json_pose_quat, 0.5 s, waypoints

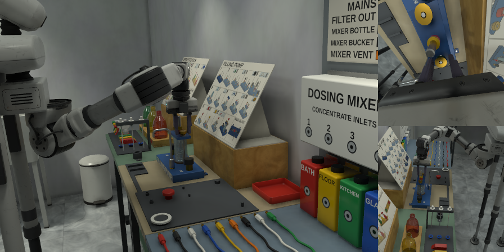R 688 135 160, 0 0 -100, 100 -8 0, 36. Base. Camera 315 -1135 485, 29 93 -23, 95 -31 -5
{"arm": {"position": [0.688, 0.135, 0.160], "rotation": [0.000, -0.735, -0.678, 0.001], "gripper": 0.036}, "base": [0.000, 0.000, 0.000]}

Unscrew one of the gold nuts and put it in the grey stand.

{"arm": {"position": [0.687, 0.135, 0.159], "rotation": [0.000, -0.384, -0.923, 0.002], "gripper": 0.000}}
